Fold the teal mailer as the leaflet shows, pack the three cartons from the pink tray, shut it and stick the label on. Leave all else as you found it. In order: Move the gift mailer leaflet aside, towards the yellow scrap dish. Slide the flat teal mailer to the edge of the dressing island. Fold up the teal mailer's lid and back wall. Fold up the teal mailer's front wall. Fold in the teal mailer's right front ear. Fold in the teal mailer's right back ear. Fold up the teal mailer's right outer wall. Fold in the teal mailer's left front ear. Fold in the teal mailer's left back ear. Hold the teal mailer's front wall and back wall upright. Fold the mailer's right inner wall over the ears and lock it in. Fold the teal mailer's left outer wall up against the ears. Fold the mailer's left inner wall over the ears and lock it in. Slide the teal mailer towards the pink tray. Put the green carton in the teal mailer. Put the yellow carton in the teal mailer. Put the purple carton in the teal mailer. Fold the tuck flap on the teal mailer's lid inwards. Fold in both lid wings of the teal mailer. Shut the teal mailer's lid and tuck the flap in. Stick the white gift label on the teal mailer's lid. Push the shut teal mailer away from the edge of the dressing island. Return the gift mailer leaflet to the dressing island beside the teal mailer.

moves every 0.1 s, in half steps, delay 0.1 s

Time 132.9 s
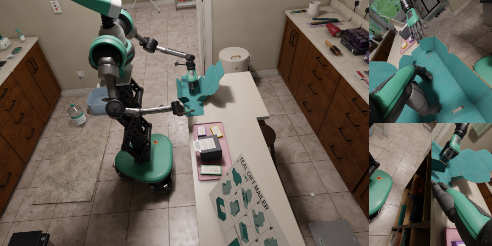C543 R470781545502600501538498592030t556604574i527643597m504653602r483642602l460623585e386710502 L492779631501600499495501600063t516494624i524415625m506416625r490459565l479460558e422719695

R418522495514530495500
R447514497510520497500
hold
hold
R504504501499500502500
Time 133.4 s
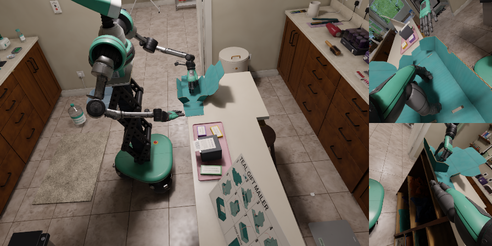C543 R458783545505600508551491586030t556604574i527643597m504653602r483642602l460623585e371707502 L492779631501600499495501600063t516494624i524415625m506416625r490459565l479460558e422719695

hold
hold
hold
hold
L498510509503490502500
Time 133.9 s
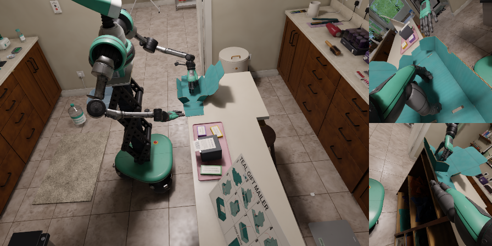C543 R458784545505600507551491586030t556604574i527643597m504653602r483642602l460623585e372707502 L492779631501600499494501600063t516493624i524415625m506416625r490459565l479460558e422719695

L496498512505482504500
L487496510503484502500
L476496504t500501500m500501500r500500501l500501501
L470498499t500501500
L470498497500502500500
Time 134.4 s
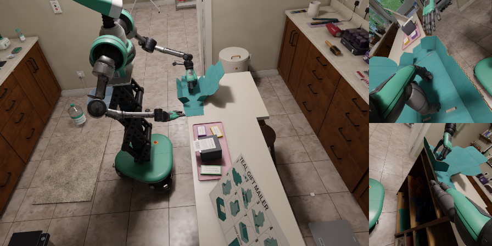C543 R459784545504600507551491586030t556604574i527643597m504653602r483642602l460623585e372707502 L488778632499600501485499599062t515492624i524414626m507415625r490460565l479461559e417721699

L471500498
R500500500 L471500498
L471500498
L470500499
L471500498
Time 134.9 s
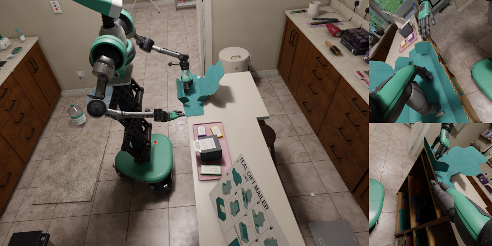C543 R459784545504600507551491586030t556604574i527643597m504653602r483642602l460623585e371707502 L479778632499600501486499599062t515492624i524415626m507415625r490459566l479461559e412721703

L473500499500502500500
L483500499
L493500499
hold
L504500501
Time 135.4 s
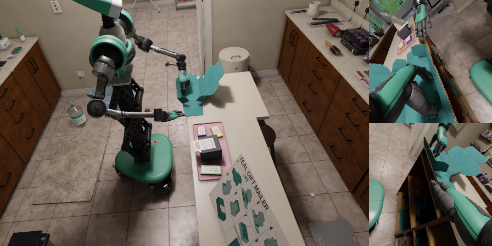C543 R459784545504600507551491586030t556604574i527643597m504653602r483642602l460623585e371707502 L476778632500600501487499599062t515492624i524415626m507415625r490459566l479461559e410722705

L522500502500504500500
L542502502500508500500
L553502503499510502500
L552502502499508502500
L532500502500506500500
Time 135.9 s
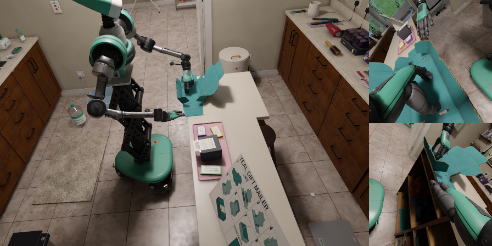C543 R459784545504600507551491586030t556604574i527643597m504653602r483642602l460623585e371707502 L487778632499600500493500600062t515492624i524415626m507415625r490459566l479461559e418720699

L512500501
hold
hold
hold
hold
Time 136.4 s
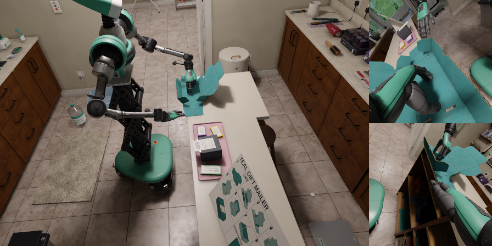C543 R458784545504600507551491586030t556604574i527643597m504653602r483642602l460623585e371707502 L487778633499600501494499600062t515492624i524415626m507415625r490459566l479461559e419720698

hold
L502502501
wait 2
Lm499500501
hold
L500504500
L500510500
L500516500
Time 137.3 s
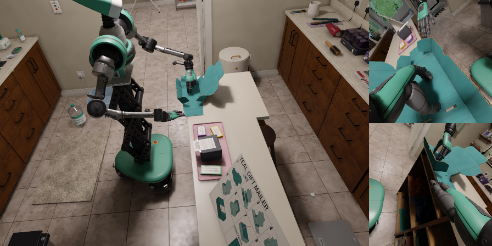C543 R458784545504600507551491586030t556604574i527643597m504653602r483642601l460623585e371707502 L488778632499600500494500600062t515492624i524415626m506415625r490459566l479461559e419720698

L500520503
L500520503m499498501
L500522503m499497501
L500524503i499499500
Lm499496501
Li499498500
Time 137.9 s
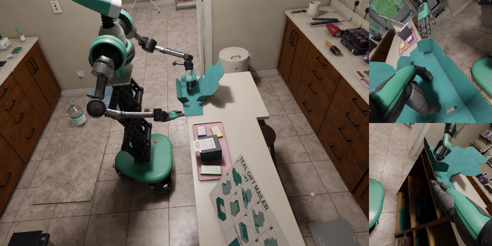C543 R458784545505600507551491586030t556604574i527643597m504653602r483642601l460623585e372707502 L488779632500600499495501600061t515493624i524416625m506416625r490459566l479461559e419720697

Lt501499501m499495502
hold
Lm499494502
R500502503 L499526504t501498501
R494512508500508500500 Li500498500
R483528515500522500500 Lt501498500i500497500m499493502
R478540521500532500500
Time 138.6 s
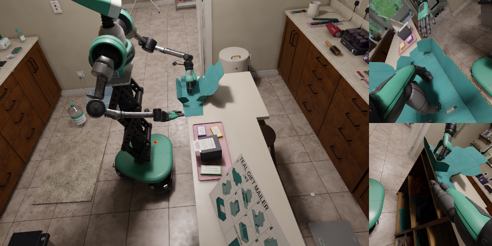C543 R456786546505600507557491582030t556604574i527643597m504653602r483642601l460623585e369708503 L488779632500600500495500600061t515492625i524415625m506416625r490459566l479461559e419720697

R476544522499536502500 L499524504m499492502
R498536522500534500500
R536524523500526500500
R553498516
R548464504500496500500 Li500499500m500492502
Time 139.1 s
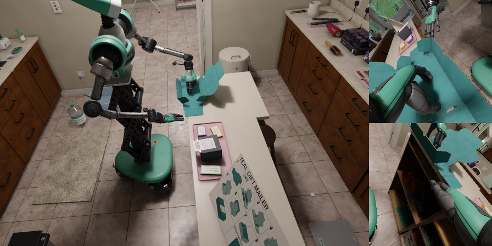C543 R457794552506600506575492566030t556604574i527643597m504653602r483642601l460623585e365715511 L488779632500600500495500600062t515492625i524413625m506415625r490459566l479461559e419720698

R536448495500484500500
R539452492499478502500r497505493 Lt500499500i500500501
R545462494497476500500m499502498r495508490 Li500501500
R542472495498476503500m499503497r498504495 Lt499500500m501491502
R541474496496474505500m499504496 L495526504
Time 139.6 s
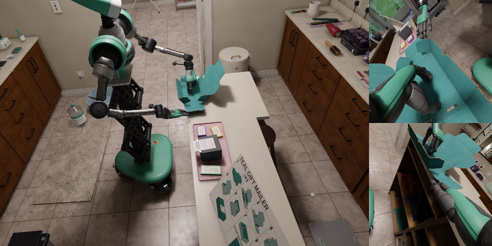C543 R467783550504600505562494578029t556604574i527643597m505651604r483643601l460623585e376712505 L489779632500600500494501600062t517491624i523413625m505415625r490459566l479461559e419720698

R540476501495472504500m498503496r500499500 Li500501500
R540478504496472502500m499501498 Lt497501500
R540480504496472502500m499498502 Lm502492502
R542480505496472502500i499502498m500503496r500505494 Li500501500
R544480506496472502500i497503497m500501499 Lt496501500
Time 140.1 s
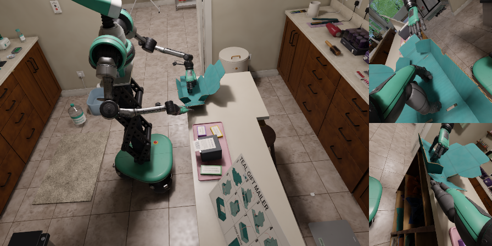C543 R475778550501600501543498590027t556604574i530641600m504650606r483639604l460623585e391713505 L489779632501600500493500600061t517491624i523414625m505415625r490459566l479461559e419720698

R544480512496470502500i496504496m501500499 Lt496502500i501501500m503491502
R543482523495468504500i497503497m501500499
R543484533495468504500i498503497 Lt495502500
R542484538493468502500m500504494 Li500501500m503491502
R537486537494470501500i500502497 Lt494502500
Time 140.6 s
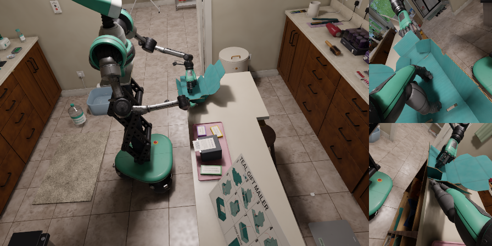C543 R486774555499600497516503599028t556604574i525644597m505649608r483642601l460623585e409714511 L489779632500600500493500600061t517491624i524414625m506415625r490459566l479461559e419720698

R531490539494474501500
R525494540494478501500i501502496
R522496540494482501500 Lt493503499
R517498544493486499500i500502496m500504495
R510498549488494499500m500505493
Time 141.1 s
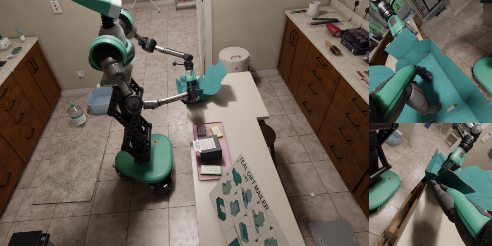C543 R492772565500600491494509599028t556604574i526643597m505649608r483642601l460623585e420715519 L488779632501600499493501600063t513493624i524415625m507414625r490459566l479461559e419720698

R502496542488498499500i501502498m499506492
Rm498506492 Lt497501500m502492502
R499504492500504500500i501502498m498507490 Li499500500
R497508452507508501500m498507489 Lt498501500
R495510422510510500500m498507489 Lm502493502
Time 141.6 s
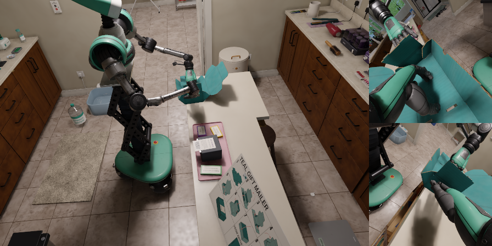C543 R492771566501599488494512599030t556604574i527645595m505653604r483642601l460623585e420715519 L488779632501600499493501600063t513493624i523415625m507413625r490459566l479461559e419720698

R493510408512510501500
R494504409509508502500m499502495 Lt499501501
R495494412m500499502
R497476422500500500500m501498504
R495454435494496501500m501498505 Lt500501500
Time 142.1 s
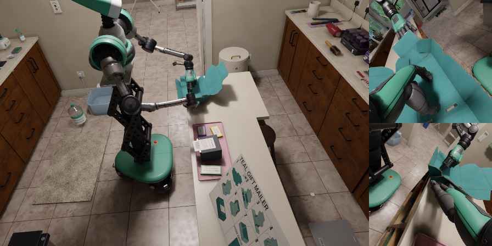C543 R490771546500600495500505600032t556604574i527645596m503655598r483642601l460623585e413711510 L489779632501600500493501600063t513492625i523415625m507414625r490459566l479461559e419720698

R498434460493494499500m501498504 Lm501494502
R500426490492494501500m500499502
R503426522493496502500 Li501500500
R504430544494496501500 Lt501500500
R505432555494496501500
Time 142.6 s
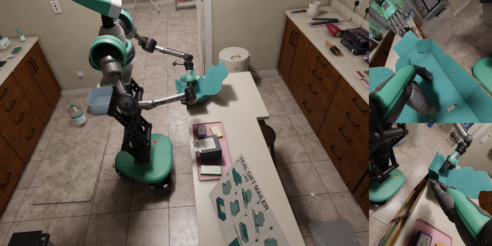C543 R489752543501599489495511599031t556604574i527645596m504653602r483642601l460623585e414705505 L489779632501600499494501600063t514492624i524415625m507414625r490459566l479461559e419720698

R506434558494496501500
R506448548 Lm501495502
R504474524 Lt502500500
Lm501495503
R503502500
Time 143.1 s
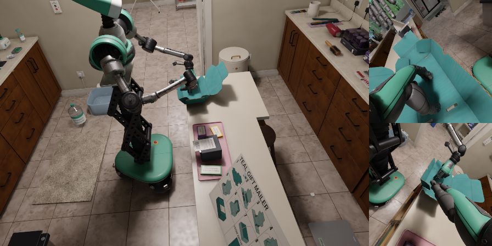C543 R490741552501599486493514599031t556604574i527645596m504653602r483642601l460623585e419704507 L489779632501600499494501600063t514492624i524415625m507414625r490459566l479461559e419720698

R503502500 Lt502499501
Rt503499501i500499501r500499500 Lm500495502
Rt519481511i499491510m501494506r500495504l500498502 Lt503498501
Rt521453530i498479519m501479516r502453519l502482514
Rt500424544i498470522m502467520r505413498l511439515
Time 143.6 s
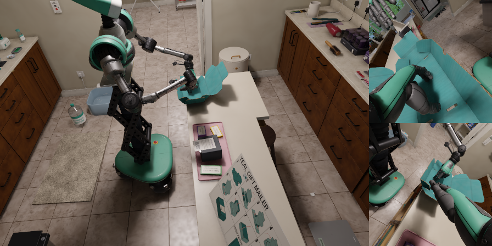C543 R490741552501599486493514599039t572587585i526635606m505646609r483629613l460619589e419704507 L489779632501600499494501600063t514492625i524415625m506414626r490459566l479461559e419720698

Rt457410540i498471518m502461516r507410461l518421485
Rt445428522m501473508r505448445l514440462 Lt504499500
Rt458457505l511476461
Rt481480497l505497484
Rt491492498r500500496l502500494
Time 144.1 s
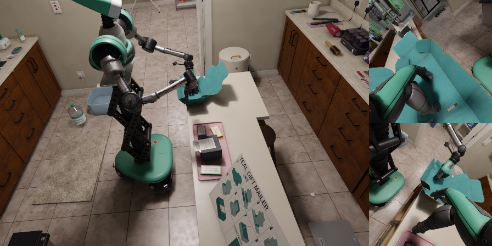C543 R490742552501599486493514599096t522490624i524606624m506607625r490540567l478539562e419704507 L489779632501600499494501600063t514492625i524415625m506414626r490459566l479461559e419720698

Rt493506500i500495501m500494500 L493520502t504498500
Rt495512501i500489501m500489500r500500499l500500498 L493506502
R504504524502498501500t497514501i500488501m500488500l500500499 L495490504t504498500m500496501
R504510566504498501500t499510501i500488500m500488500 L496470502t499500500m501497501
R505516601507496501500t500505500i500490500m500489500 L495448516502496501500t498501500m501501499
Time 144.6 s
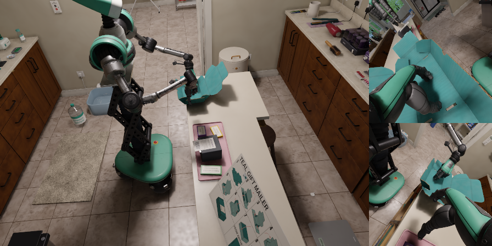C543 R491742555501599487492513599080t515500624i524594626m506595625r490540566l479539560e421706510 L488777633499600500494500600063t518491625i524415625m506410627r490459566l479461559e419720699

R504518612507496501500i500496500m500495500 L490432548500490500500t497501500m500504499
R503518614507496501500t500501498i500497500m500496500 L478436577500486500500
R503518614507498501500t500499500i500498500m500497500 L468452594500490500500
R504516612510498500500t500513501i499491500m500491499r500501498l500500498 L457470601502494501500
R504516609510496500500t500504500i500499500m500499500r500500501l501500500 L456478602
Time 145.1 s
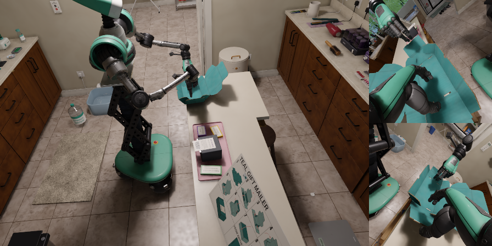C543 R492747584500600493490507599066t515504625i524586626m506585625r490540566l479539560e429713524 L483763649500600500486500599062t515491625i524415625m506414626r490459566l479461559e409714715

R503528604508496499500t500512499i500495499m500495499r500500499l500500499 L451484599502496501500
R502548592507498501500t500497499i501504500m500504501r500500501l500500501 L445490597503494502500
R500572571506500499500m500503500 L436506589508492503500
R498594544 L427522578512492504500
R497608523501500498500i500501500 L420536567515490504500
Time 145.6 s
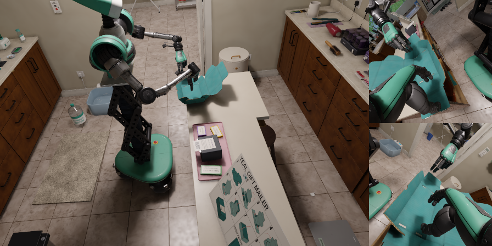C543 R493759607499600499488501599060t515510624i524585626m506585625r490540566l478539560e431718538 L468761673499600504481496598062t515491625i524415625m506414626r490459566l479461559e391702731

R497614510 L419540561518488504500
R498590506 L436532546515490504500
R497548500 L466516524
hold
R501502496
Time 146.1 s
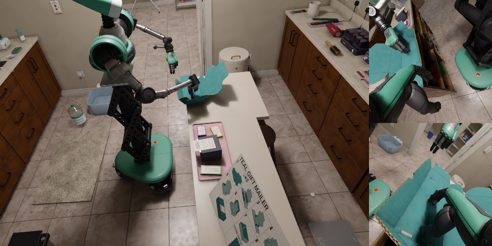C543 R492779610500600500487500599062t515508624i524585626m506586625r490540566l478539560e429721543 L453768685496599514474485595062t515491625i524415625m506414626r490459566l479461559e382691738

hold
R501506498
R501510498
R501516498t499499500m500500501
R500520497i499500500
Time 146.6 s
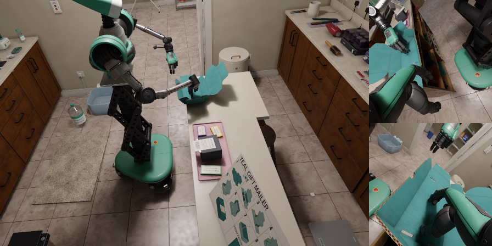C543 R492779610500600500487500599062t516508624i524585625m506585625r490540566l478539560e430721543 L453768685496599514474485595062t515491625i524415625m506414626r490459566l479461559e382691738

R500522497
Ri499501500
R501524496
Ri499502500m500502501
Rt498501501
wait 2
Rm500503501 Lt504498500i500496500
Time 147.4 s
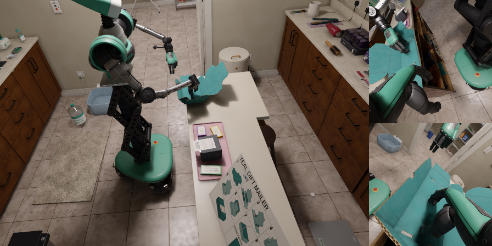C543 R492779610500600500488500599062t516508625i523585625m506584625r490540566l478539560e430721543 L453768685496599514474485595062t515491625i524415625m506414626r490459566l479461559e382691738

Rt497501500 Lt531481499i500484498m500489501r500501507l500500502
Lt552457486i502461488m500467498r498493532l500500514
Lt550436468i502452477m499446486r494453553l492478540
Rm500504501 Lt519428455i502461475m498451481r491408534l480436537
Lt489442460i501479483m498471483r493408503l480423514
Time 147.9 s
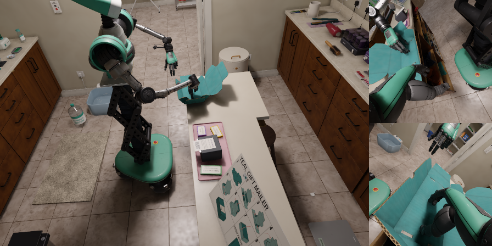C543 R492779610500600500488500599062t516508625i523585625m507585625r490540566l478539560e430721543 L453768685496599514474485595056t573442605i526371610m506370620r486437613l477454589e382691738

Rt496501499 Lt482467478i500492492m499489491r499444482l486440488
Lt489488492i500497497m500493492r501482487l497476486
Ri500501500 Lt495496498m500494494r501492492l501491492
Rm499504501 L488512506500498500500t497499501r500494494l501495495
L459532514t498499500l501496496
